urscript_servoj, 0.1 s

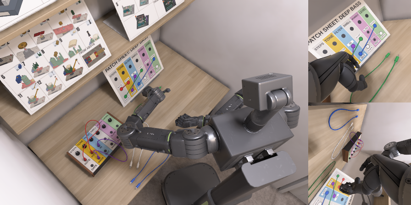R joints 56 20 -115 122 -35 -53 16, 336 123 980, 88 32 -36, -33 94 3, 12, tips 14 22 90, 14 57 92, 6 37 62, -9 33 56, -18 33 50. L joints 47 50 -72 102 24 -62 83, 546 214 925, 6 -15 -99, -95 -30 -1, 12, tips 14 -22 91, 14 -57 91, 5 -37 62, -8 -34 55, -18 -33 50. Torso joints 842. Base. Camera -187 516 2187, 46 -21 -86, -32 -95 6
servoj([0.9794, 0.3520, -2.0131, 2.1208, -0.6192, -0.9328, 0.2785]) # right
rq_move(217) # right
set_thumb([0.014, 0.022, 0.090]) # right
set_index([0.014, 0.057, 0.092]) # right
set_middle([0.006, 0.037, 0.062]) # right
set_ring([-0.009, 0.033, 0.056]) # right
set_little([-0.018, 0.033, 0.050]) # right
servoj([0.8205, 0.8657, -1.2489, 1.7855, 0.4258, -1.0838, 1.4496]) # left
rq_move(217) # left
set_thumb([0.014, -0.022, 0.091]) # left
set_index([0.014, -0.057, 0.091]) # left
set_middle([0.005, -0.037, 0.062]) # left
set_ring([-0.008, -0.034, 0.055]) # left
set_little([-0.018, -0.033, 0.050]) # left
set_torso([0.842])
set_base([0.000, 0.000, 0.0000])

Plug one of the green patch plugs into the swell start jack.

servoj([0.9794, 0.3525, -2.0132, 2.1209, -0.6202, -0.9319, 0.2791]) # right
rq_move(216) # right
set_index([0.014, 0.057, 0.091]) # right
set_little([-0.018, 0.033, 0.049]) # right
servoj([0.7683, 0.6438, -1.1834, 1.5608, 0.2940, -1.0300, 1.6797]) # left
set_thumb([0.015, -0.022, 0.090]) # left
set_index([0.014, -0.058, 0.091]) # left
